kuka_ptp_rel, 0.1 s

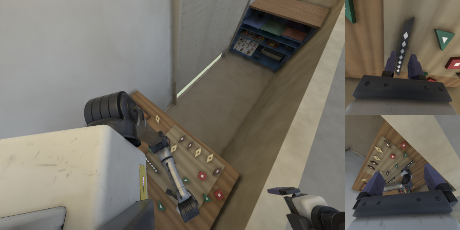R joints 84 29 -79 107 88 -99 78, 480 -81 1244, 0 0 -100, 0 -100 0, 94. L joints 11 6 -72 101 12 -99 23, 217 -69 875, 0 0 -100, 77 64 0, 30. Torso joints 538. Base. Camera 170 63 1668, 8 46 -88, 99 -16 0

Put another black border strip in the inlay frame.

L: PTP_REL {A1 0.22, A2 -0.49, A3 0.06, A4 -0.84, A5 0.06, A6 0.28, A7 -0.14}
